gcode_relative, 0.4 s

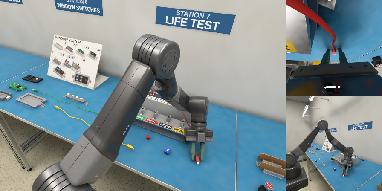R 459 -306 867, -51 -23 -83, 41 -91 0, 26. Base. Camera -61 -261 1498, 75 32 -57, 42 -91 4

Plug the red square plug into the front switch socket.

G91 G1 X-0.1 Y0.4 Z-0.1 A0.0 B0.0 C0.0 S0.4
